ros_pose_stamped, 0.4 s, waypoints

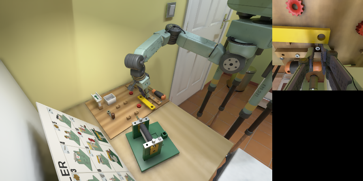R 671 -95 38, -31 -12 -95, 37 -93 0, 15. Base. Camera 895 455 532, -22 -75 -62, -96 29 -1
pose: {position: {x: 0.6708, y: -0.0946, z: 0.0375}, orientation: {x: 0.968, y: 0.186, z: -0.163, w: 0.029}}
gripper: {position: 0.0147}
base: {forward: 0.0000, left: 0.0000, turn_left: 0.000}

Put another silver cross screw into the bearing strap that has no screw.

pose: {position: {x: 0.6709, y: -0.0948, z: 0.0413}, orientation: {x: 0.969, y: 0.186, z: -0.163, w: 0.030}}
gripper: {position: 0.0088}
base: {forward: 0.0000, left: -0.0001, turn_left: 0.000}
